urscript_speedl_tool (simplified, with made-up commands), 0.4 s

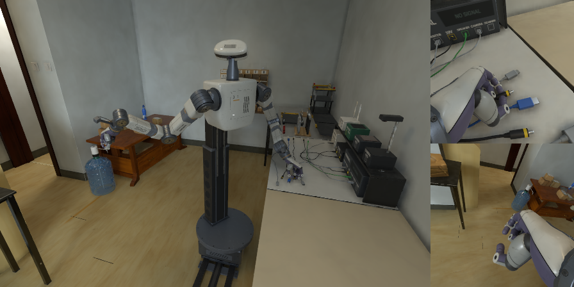R -604 477 1068, -24 94 -23, -69 0 73, 11, tips 17 28 106, 17 66 108, 7 43 74, -10 40 66, -21 39 59. L 482 720 1136, -14 88 -45, -95 0 30, 0, tips 18 -37 106, 19 -57 108, 6 -43 69, -10 -40 61, -21 -40 55. Base. Camera 719, 0 39 92, 100 1 0

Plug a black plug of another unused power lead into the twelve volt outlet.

right: speedl(in_tool([0.000, 0.000, 0.000, 0.00, 0.00, 0.00]), a=5)
right: rq_move(224)
right: set_thumb([0.000, 0.000, 0.000])
right: set_index([0.000, 0.000, 0.000])
right: set_middle([0.000, 0.000, 0.000])
right: set_ring([0.000, 0.000, 0.000])
right: set_little([0.000, 0.000, 0.000])
left: speedl(in_tool([0.028, -0.002, -0.052, 0.00, 0.00, 0.00]), a=5)
left: rq_move(255)
left: set_thumb([-0.005, 0.028, 0.029])
left: set_index([-0.008, -0.023, 0.030])
left: set_middle([0.000, 0.000, -0.012])
left: set_ring([0.000, -0.001, -0.008])
left: set_little([-0.001, -0.003, -0.007])
set_base([0.000, 0.000, 0.000])
